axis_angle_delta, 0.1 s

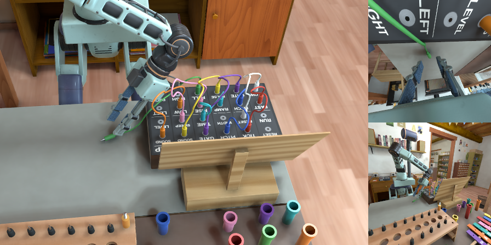R 440 54 61, 19 -58 -80, 95 31 0, 44. Base. Camera 1192 105 933, -64 11 -76, 11 99 5

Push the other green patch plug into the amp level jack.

position: 0.0 -0.2 -0.2; rotation: 0.69 0.14 0.71 0.7; gripper: 2.1
base: 0.0 0.0 0.0
